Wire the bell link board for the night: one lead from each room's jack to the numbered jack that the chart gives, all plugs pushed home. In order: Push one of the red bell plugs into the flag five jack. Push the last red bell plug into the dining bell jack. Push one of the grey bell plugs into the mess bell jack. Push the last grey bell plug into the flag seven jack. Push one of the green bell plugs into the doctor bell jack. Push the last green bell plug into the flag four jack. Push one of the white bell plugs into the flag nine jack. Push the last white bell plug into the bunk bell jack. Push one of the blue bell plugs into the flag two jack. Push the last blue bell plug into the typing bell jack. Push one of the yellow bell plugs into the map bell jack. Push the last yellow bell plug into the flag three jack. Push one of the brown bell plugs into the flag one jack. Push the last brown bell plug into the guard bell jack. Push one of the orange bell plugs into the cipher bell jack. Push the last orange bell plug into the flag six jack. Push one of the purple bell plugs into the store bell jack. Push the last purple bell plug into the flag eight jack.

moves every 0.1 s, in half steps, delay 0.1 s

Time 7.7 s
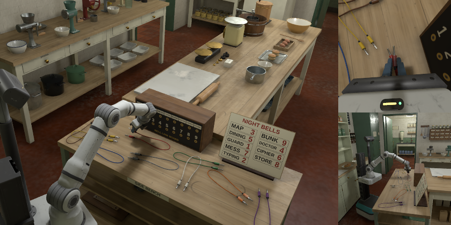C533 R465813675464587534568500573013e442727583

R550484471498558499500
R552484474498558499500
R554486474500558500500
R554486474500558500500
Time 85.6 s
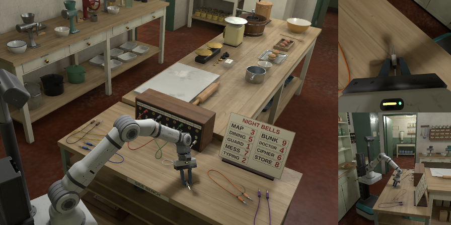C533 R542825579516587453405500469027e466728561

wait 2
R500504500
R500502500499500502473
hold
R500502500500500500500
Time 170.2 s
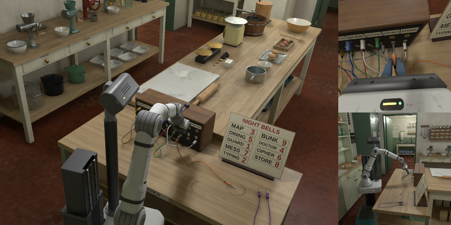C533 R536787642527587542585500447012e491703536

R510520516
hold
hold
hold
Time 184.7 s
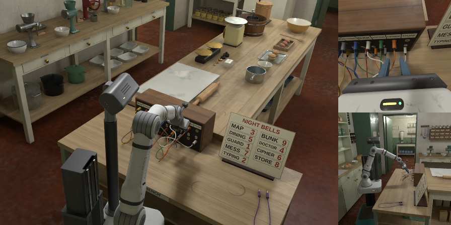C533 R541780636528580553588500453027e491698525

R601518428496494501500
R599522427498494501500
R599524427498494501500
R599526427496492501500
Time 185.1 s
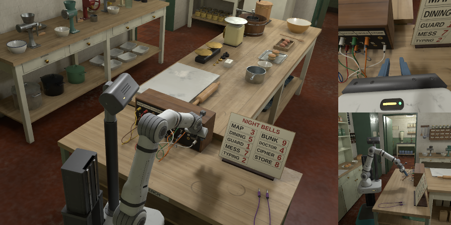C533 R562784621524582553590501457027e499698521

R599528427496492501500
R601528428498494499500
R598526429498494499500
R599526427496494501500
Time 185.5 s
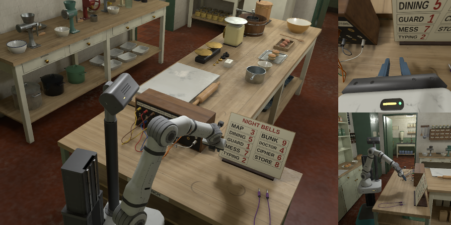C533 R583789605521583552593500462027e509701519

R599526427496494501500
R599528427498494501500
R598526429498494499500
R598526429496494499500
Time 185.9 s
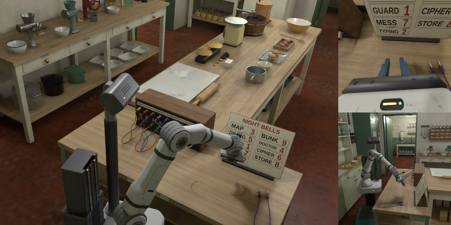C533 R601794592518584551594501466027e519705518

R599526427496494501500
R599526427498494501500
R599528427498494499500
R597528429496494499500
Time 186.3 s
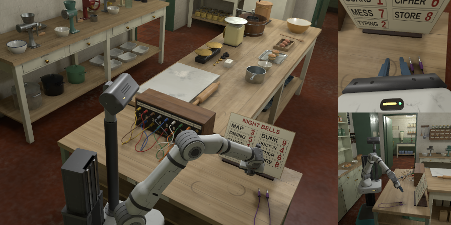C533 R625801574514585550596501472027e538716514

R591532433496494499500
R579538444498494499500
R548546464
R519546485
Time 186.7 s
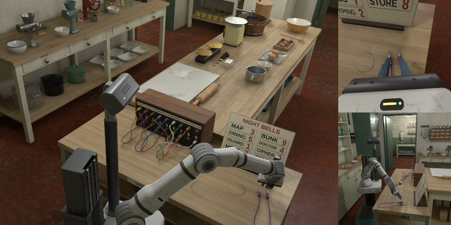C533 R643808561512586549597500476027e551728511

R503528497
R500510500
hold
hold
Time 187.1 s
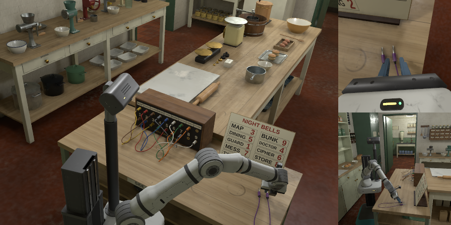C533 R644813560512586549597500476027e552729511

hold
hold
R499500502
R499498502
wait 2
R500500500
hold
R499508502498498501500
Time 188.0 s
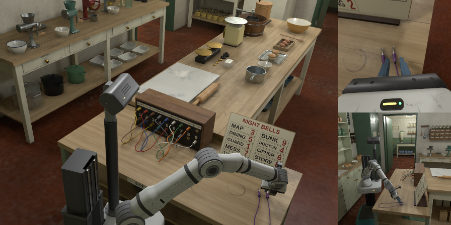C533 R644813561512586549597500476027e552729511

R499522504493496502500
R500534506491496503500
R500536506491496502500
R500534506494496500500
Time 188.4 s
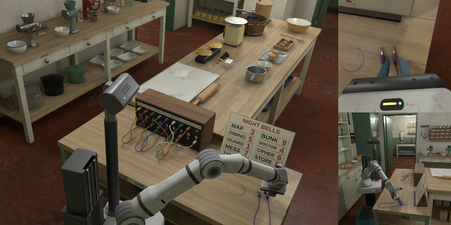C533 R644819562510589544598500478027e555733513

R500532506
R499526504
R499518502
R500508500
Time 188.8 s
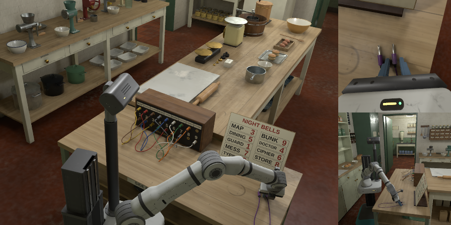C533 R644825563509590543598500479027e556735514

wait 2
R499500502
R501500504499500502473
hold
R499500502500500500500
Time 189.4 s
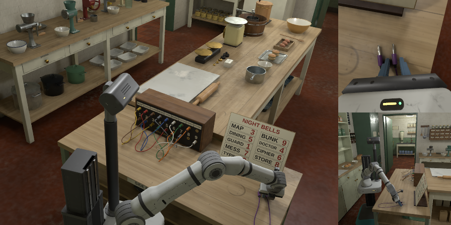C533 R644825563509590543598500479019e556736514

hold
hold
hold
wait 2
R498478501
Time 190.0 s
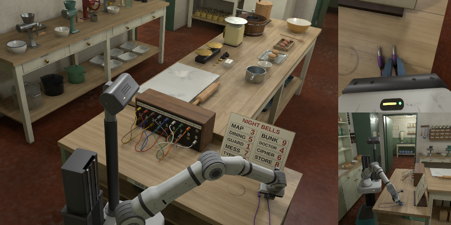C533 R644825563509590543598500479013e556736514

R492458506
R471452520500504500500
R445460538500506500500
R423462554501508498500
